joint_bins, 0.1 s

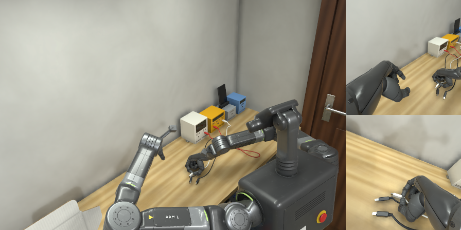R joints 83 27 -88 101 50 -53 76, 518 41 -3, -10 36 -93, 96 26 0, 0, tips 18 36 106, 21 53 108, 7 43 70, -10 40 63, -21 39 56. L joints 141 68 -115 119 91 -54 60, 485 221 231, 8 -38 -92, -100 1 -9, 14, tips 15 -27 124, 16 -68 126, 7 -43 74, -10 -40 66, -21 -39 60. Torso joints 209. Base. Camera -401 651 1012, 74 -43 -52, -53 -84 -7

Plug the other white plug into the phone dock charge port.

128 128 128 128 128 128 128 0 128 128 128 128 128 128 128 128 127 128 128 127 128 127 127 128 128 128 128 128 128 128 37 128 128 128 128 128 128 128 128 128 128 128 128 128 128 128 128 128 128 128
